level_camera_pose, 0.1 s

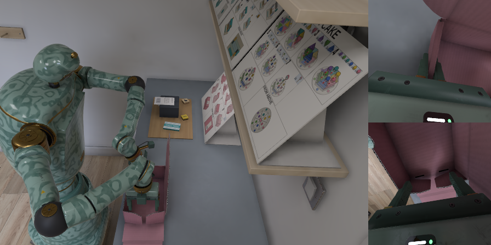R -99 908 615, 0 100 -1, 100 0 1, 87. L -90 959 825, 52 85 1, 4 -1 -100, 8. Base. Camera 993, 4 62 78, 100 -6 0
R475727404500600499600500501087 L477740456552585501504499400008 B500500500

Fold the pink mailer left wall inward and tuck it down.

L477741456553585501504499400008
